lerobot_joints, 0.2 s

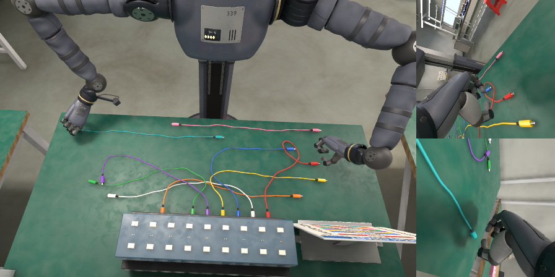R joints -21 91 -57 114 -30 -66 96, 237 -580 837, -1 -70 -72, 100 -2 0, 9, tips 18 30 107, 18 64 108, 6 43 74, -10 40 66, -22 39 60. L joints 82 66 -121 83 -53 81 5, 365 379 881, 8 -41 -91, 98 18 0, 10, tips 18 -29 106, 18 -65 108, 6 -43 74, -10 -41 65, -22 -39 59. Torso joints 787. Base. Camera 791 -37 1760, -49 1 -87, -2 100 2
{"right_j1.pos": -21.5, "right_j2.pos": 91.4, "right_j3.pos": -56.9, "right_j4.pos": 114.0, "right_j5.pos": -30.1, "right_j6.pos": -66.3, "right_j7.pos": 95.6, "right_grip.pos": 9, "right_thumb_x.pos": 17.7, "right_thumb_y.pos": 29.6, "right_thumb_z.pos": 106.5, "right_index_x.pos": 17.5, "right_index_y.pos": 64.3, "right_index_z.pos": 107.8, "right_middle_x.pos": 6.4, "right_middle_y.pos": 43.1, "right_middle_z.pos": 73.9, "right_ring_x.pos": -10.1, "right_ring_y.pos": 39.7, "right_ring_z.pos": 65.6, "right_little_x.pos": -21.5, "right_little_y.pos": 39.5, "right_little_z.pos": 59.8, "left_j1.pos": 82.4, "left_j2.pos": 65.9, "left_j3.pos": -121.5, "left_j4.pos": 83.3, "left_j5.pos": -52.8, "left_j6.pos": 80.8, "left_j7.pos": 4.8, "left_grip.pos": 10, "left_thumb_x.pos": 17.8, "left_thumb_y.pos": -29.1, "left_thumb_z.pos": 106.0, "left_index_x.pos": 17.7, "left_index_y.pos": -64.7, "left_index_z.pos": 107.6, "left_middle_x.pos": 6.5, "left_middle_y.pos": -43.2, "left_middle_z.pos": 73.9, "left_ring_x.pos": -10.3, "left_ring_y.pos": -40.7, "left_ring_z.pos": 65.4, "left_little_x.pos": -21.8, "left_little_y.pos": -39.0, "left_little_z.pos": 59.4, "t1.pos": 787.4, "forward.pos": 0.0, "left.pos": 0.0, "turn_left.pos": 0.0}

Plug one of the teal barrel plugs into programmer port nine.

{"right_j1.pos": -21.0, "right_j2.pos": 87.5, "right_j3.pos": -56.5, "right_j4.pos": 111.2, "right_j5.pos": -31.1, "right_j6.pos": -65.8, "right_j7.pos": 93.8, "right_grip.pos": 10, "right_thumb_x.pos": 17.6, "right_thumb_y.pos": 29.4, "right_thumb_z.pos": 106.6, "right_index_x.pos": 17.3, "right_index_y.pos": 63.2, "right_index_z.pos": 107.6, "right_middle_x.pos": 6.4, "right_middle_y.pos": 43.2, "right_middle_z.pos": 74.2, "right_ring_x.pos": -10.2, "right_ring_y.pos": 39.7, "right_ring_z.pos": 64.7, "right_little_x.pos": -21.3, "right_little_y.pos": 39.5, "right_little_z.pos": 60.0, "left_j1.pos": 82.4, "left_j2.pos": 65.9, "left_j3.pos": -121.5, "left_j4.pos": 83.2, "left_j5.pos": -52.8, "left_j6.pos": 80.8, "left_j7.pos": 4.7, "left_grip.pos": 10, "left_thumb_x.pos": 17.8, "left_thumb_y.pos": -29.4, "left_thumb_z.pos": 106.1, "left_index_x.pos": 18.6, "left_index_y.pos": -64.4, "left_index_z.pos": 107.5, "left_middle_x.pos": 6.5, "left_middle_y.pos": -43.1, "left_middle_z.pos": 74.0, "left_ring_x.pos": -10.3, "left_ring_y.pos": -40.6, "left_ring_z.pos": 64.8, "left_little_x.pos": -21.1, "left_little_y.pos": -39.2, "left_little_z.pos": 59.0, "t1.pos": 787.4, "forward.pos": -0.1, "left.pos": 0.0, "turn_left.pos": 0.0}
